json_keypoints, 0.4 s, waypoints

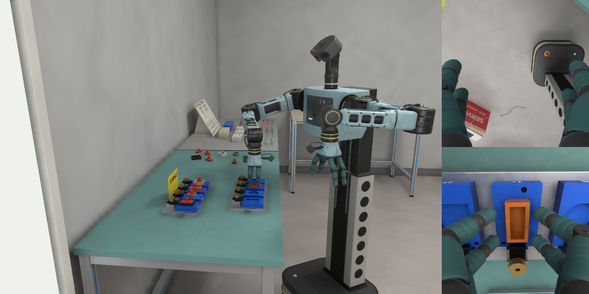R 456 -11 58, 1 1 -100, 50 87 1, 39, tips 18 -28 131, 19 27 131, -19 27 131, -19 -27 131. L 373 400 198, 0 0 -100, 0 -100 0, 112, tips 19 66 131, 19 -66 131, -19 -66 131, -19 66 131. Base. Camera 1151 1347 621, -35 -90 -25, -93 37 -3
{"right": {"points": [454.8, -12.8, 177.9, 440.8, -36.7, 57.5, 470.2, 14.3, 58.3], "thumb": [18.5, -27.8, 130.7], "index": [18.6, 27.3, 130.8], "middle": [-18.6, 27.0, 130.8], "ring": [-18.6, -27.3, 131.1]}, "left": {"points": [373.3, 400.4, 318.5, 373.1, 334.5, 198.6, 372.9, 466.2, 198.4], "thumb": [18.6, 66.1, 131.0], "index": [18.6, -66.1, 131.0], "middle": [-18.6, -66.1, 131.0], "ring": [-18.6, 66.1, 131.0]}, "base": [0.0, 0.0, 0.000]}

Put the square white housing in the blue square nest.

{"right": {"points": [442.6, -97.1, 221.5, 421.0, -126.3, 101.2, 464.2, -65.4, 101.8], "thumb": [18.5, -35.4, 130.6], "index": [18.6, 35.5, 130.7], "middle": [-18.6, 34.7, 130.8], "ring": [-18.6, -35.7, 131.1]}, "left": {"points": [373.1, 400.1, 318.7, 372.9, 334.1, 198.8, 372.7, 465.8, 198.7]}, "base": [0.0, 0.2, 0.000]}
